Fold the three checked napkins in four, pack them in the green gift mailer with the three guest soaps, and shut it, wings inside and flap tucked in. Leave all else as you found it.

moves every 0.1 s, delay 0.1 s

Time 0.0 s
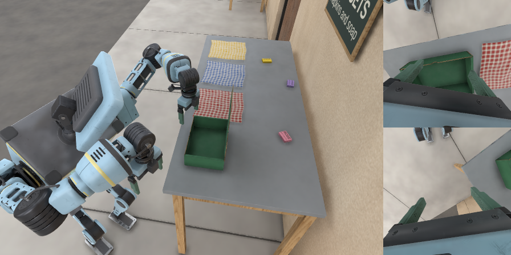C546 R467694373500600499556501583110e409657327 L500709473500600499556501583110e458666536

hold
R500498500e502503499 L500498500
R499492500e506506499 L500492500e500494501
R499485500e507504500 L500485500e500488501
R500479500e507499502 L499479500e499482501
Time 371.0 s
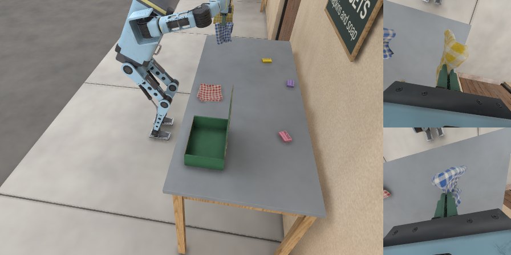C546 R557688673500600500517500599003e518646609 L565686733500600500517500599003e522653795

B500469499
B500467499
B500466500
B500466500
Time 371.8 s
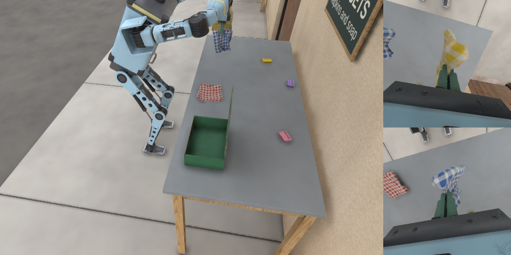C546 R552688642500600500518500598003e513646579 L560686703500600500517500598003e517654766

B500462499
B499462499
B499462499
B500461500
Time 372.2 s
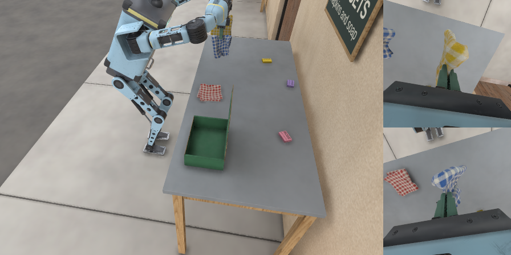C546 R549688625500600500518500598003e510646562 L558686686500600500518500598003e515653749

B500460500
B500460499
B499460499
B499460499
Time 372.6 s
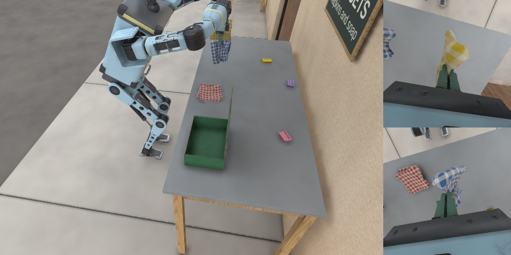C546 R546688608500600500518500598003e507646545 L555686668500600500518500598003e512654732

B500460499
B500460499
B500460499
B499459499
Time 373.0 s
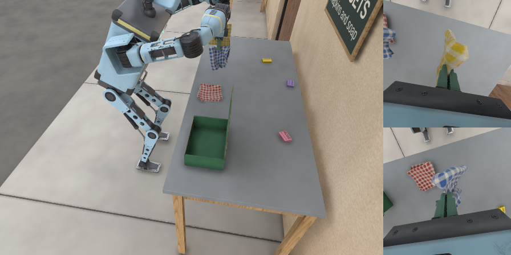C546 R543688590500600500518500598003e504646527 L552686650500600500518500598003e510653714

B499459499
B500460499
B500460499
B500460499
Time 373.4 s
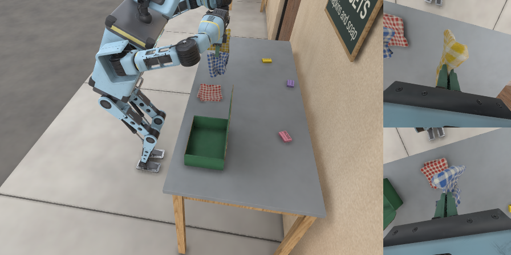C546 R540688571500600500519500598003e500646509 L549686632500600500519500598003e507653696

B500461500
B499461500
B499461499
B500462499
